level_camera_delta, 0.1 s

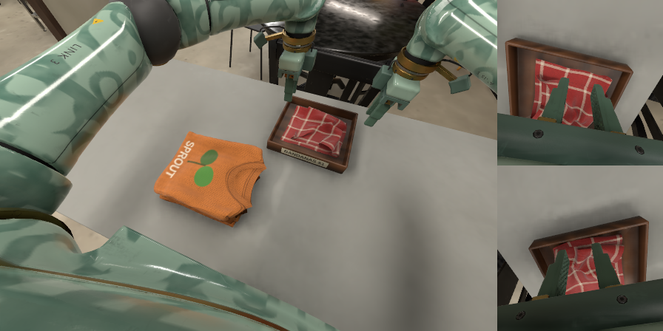R 308 343 365, -6 100 3, -41 0 -91, 31. L 116 344 458, 6 100 -2, 40 -1 92, 30. Base. Camera 456, 0 84 54, 100 0 0

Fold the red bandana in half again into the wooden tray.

R500500500 L502503492500487501500 B500500500
